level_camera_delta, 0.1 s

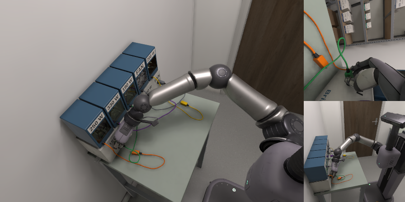R -218 652 333, -51 86 8, -39 -14 -91, 11, tips 17 27 104, 22 51 106, 7 51 105, -8 36 47. Base. Camera 1579, -10 77 63, 99 13 0

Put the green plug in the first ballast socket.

R500499499501502501502t500498500i499501500m500501500r500500500 B501500500
